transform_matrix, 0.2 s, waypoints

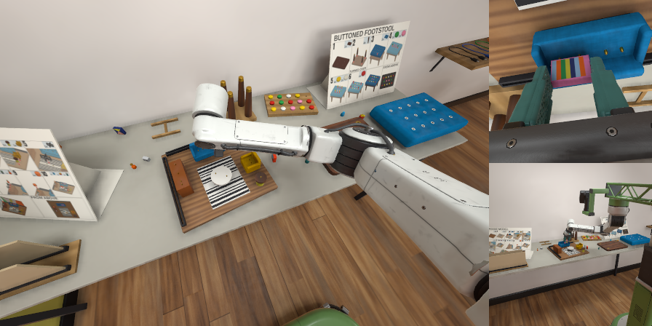R 918 142 94, 36 4 -93, -11 99 0, 43. Base. Head -20 57. Camera 508 171 560, 51 -18 -84, -34 -94 0
matrix: -0.927 -0.113 0.357 0.918 -0.105 0.994 0.040 0.142 -0.359 -0.001 -0.933 0.094; gripper: 0.043
base: 0.000 0.000 0.000
head: -0.350 1.002

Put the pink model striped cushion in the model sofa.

matrix: -0.927 -0.113 0.356 0.918 -0.106 0.994 0.039 0.142 -0.359 -0.001 -0.933 0.089; gripper: 0.033
